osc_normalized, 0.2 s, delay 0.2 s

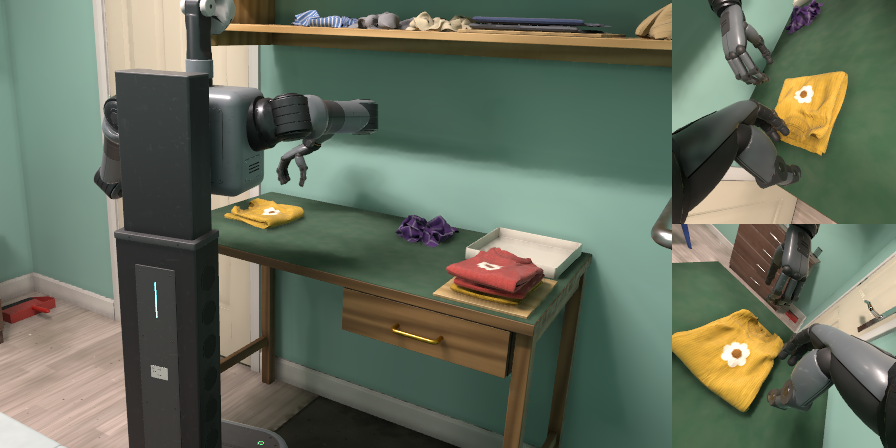R 636 -9 121, 1 0 -100, 11 99 0, 50, tips 17 14 123, 27 80 125, 6 80 125, -16 80 121. L 547 198 110, -3 8 -100, -55 83 8, 50, tips 17 -14 123, 27 -80 125, 6 -80 125, -16 -80 121. Base. Camera -1386 -837 637, 91 30 -29, 32 -95 3

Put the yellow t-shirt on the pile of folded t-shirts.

[0.004, 0.063, -0.012, 0.000, 0.002, 0.024, -0.04, 0.000, 0.000, 0.000, 0.000, 0.000, 0.000, 0.000, 0.000, 0.000, 0.000, 0.000, 0.000, -0.039, -0.001, 0.001, -0.021, -0.018, 0.218, -0.04, 0.000, 0.000, 0.000, 0.000, 0.000, 0.000, 0.000, 0.000, 0.000, 0.000, 0.000, 0.000, 0.000, 0.000, 0.000]
